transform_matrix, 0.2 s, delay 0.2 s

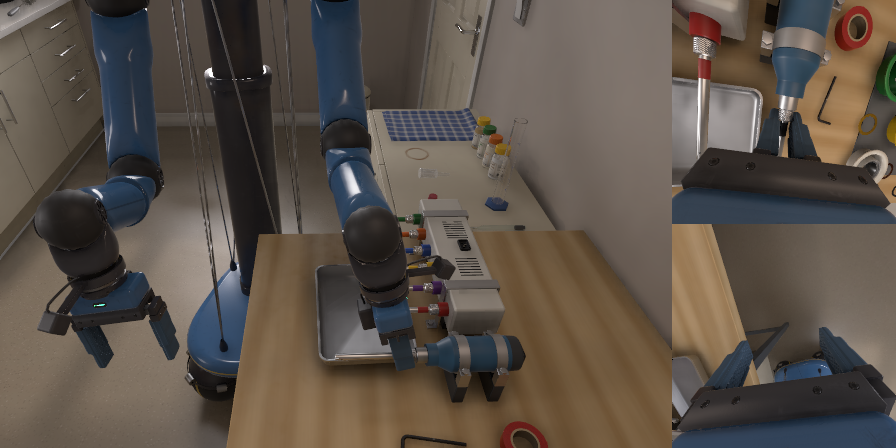R 652 -212 956, 22 13 -97, -21 -96 -18, 94. L 730 178 932, 22 22 -95, 96 -19 18, 17. Camera 1108 -27 1520, -76 19 -62, 23 97 1
right matrix: 0.954 -0.208 0.215 0.652 -0.239 -0.962 0.130 -0.212 0.180 -0.176 -0.968 0.956; gripper: 0.094
left matrix: 0.144 0.964 0.224 0.730 0.956 -0.194 0.221 0.178 0.256 0.182 -0.949 0.932; gripper: 0.017

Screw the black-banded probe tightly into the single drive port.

right matrix: 0.954 -0.208 0.215 0.653 -0.239 -0.962 0.131 -0.212 0.179 -0.176 -0.968 0.956
left matrix: 0.189 0.980 0.058 0.731 0.946 -0.197 0.255 0.178 0.262 0.007 -0.965 0.934; gripper: 0.010
